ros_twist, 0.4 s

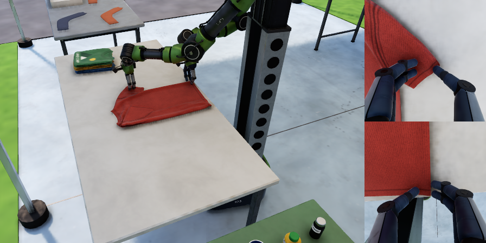R 239 -110 26, 0 0 -100, 19 -98 0, 23, tips 0 -21 145, 12 20 146, -12 20 146. L 575 -127 24, 0 1 -100, 19 -98 -1, 31, tips 0 24 145, 12 -24 146, -12 -24 146. Base. Camera 583 1340 912, -16 -77 -62, -98 20 0

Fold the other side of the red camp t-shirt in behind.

right_twist: {linear: {x: 0.003, y: 0.004, z: -0.029}, angular: {x: 0.00, y: 0.00, z: 0.00}}
right_gripper: {position: 0.024}
right_thumb: {thumb_x: 0.000, thumb_y: 0.000, thumb_z: 0.000}
right_index: {index_x: 0.000, index_y: 0.000, index_z: 0.000}
right_middle: {middle_x: 0.000, middle_y: 0.000, middle_z: 0.000}
left_twist: {linear: {x: 0.003, y: 0.005, z: -0.025}, angular: {x: 0.00, y: 0.00, z: 0.02}}
left_gripper: {position: 0.030}
left_thumb: {thumb_x: 0.000, thumb_y: 0.000, thumb_z: 0.000}
left_index: {index_x: 0.000, index_y: 0.000, index_z: 0.000}
left_middle: {middle_x: 0.000, middle_y: 0.000, middle_z: 0.000}
cmd_vel: {linear: {x: 0.000, y: 0.000}, angular: {z: 0.000}}
